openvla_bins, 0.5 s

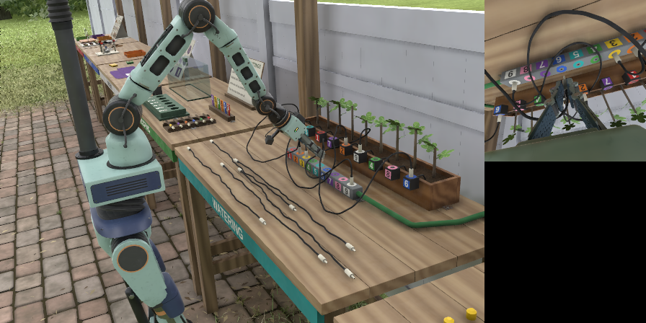R 259 -34 1745, 68 55 49, -37 -32 87, 10. Base. Camera 1595, -9 -93 -36

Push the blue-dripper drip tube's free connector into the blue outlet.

140 138 135 127 128 127 1 128 128 128
